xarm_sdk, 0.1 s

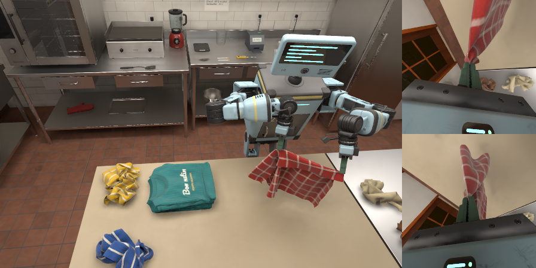R 402 -172 1209, 25 -1 -97, -79 58 -21, 2. L 561 50 1209, 43 0 -90, -74 57 -35, 2. Base. Camera 1165 -648 2004, -74 10 -67, 11 99 3
right.set_servo_cartesian([401.8, -171.7, 1208.8, -167.9, 7.9, -124.4])
right.set_gripper_position(14)
left.set_servo_cartesian([560.7, 49.5, 1208.7, -158.9, 14.3, -122.3])
left.set_gripper_position(15)
base.move(0.0, 0.0, 0.0)

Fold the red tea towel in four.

right.set_servo_cartesian([384.8, -175.1, 1202.9, -171.1, 7.6, -131.8])
right.set_gripper_position(2)
left.set_servo_cartesian([566.5, 23.8, 1202.7, -160.8, 16.9, -129.8])
left.set_gripper_position(0)
base.move(0.0, 0.1, 0.0)
